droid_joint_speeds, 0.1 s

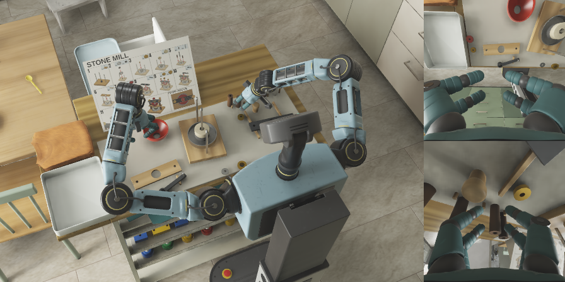R joints 119 26 -141 97 -82 29 126, 574 -113 59, 39 22 -89, -49 87 0, 35, tips 18 -26 131, 19 25 131, -19 26 131, -19 -25 131. L joints 125 73 -95 104 -72 115 -55, 401 360 300, 0 0 -100, 0 -100 0, 28, tips 19 23 110, 19 -22 109, -19 -22 109, -19 22 109. Torso joints 715. Base. Camera -529 487 1649, 51 -21 -83, -38 -92 1

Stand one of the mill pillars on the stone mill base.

[0.00, 0.00, 0.00, 0.00, 0.00, 0.00, 0.00, 0.81, 0.000, 0.066, 0.000, 0.000, -0.062, 0.000, 0.000, -0.062, 0.000, 0.000, 0.067, 0.000, 0.00, 0.00, 0.00, 0.00, 0.00, 0.00, 0.00, 0.74, 0.000, 0.000, 0.000, 0.000, 0.000, 0.000, 0.000, 0.000, 0.000, 0.000, 0.000, 0.000, 0.000, 0.000, 0.000, 0.00]
